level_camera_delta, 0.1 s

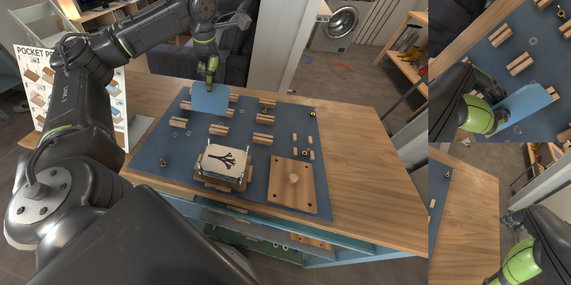R 392 186 171, 0 100 0, 61 0 79, 96, tips 15 -12 123, 21 106 124, 4 106 125, -13 107 122, -28 104 102. L -13 305 486, -11 91 -39, -24 -41 -88, 0, tips 15 -38 124, 24 -53 125, 7 -53 125, -10 -43 55, -22 -42 51. Base. Head 38 50. Camera 482, 0 77 64, 100 0 0

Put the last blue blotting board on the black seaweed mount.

R500500500 L516503448486500503499t501488496i498507497m499507497r500501500l500500500 B500500500
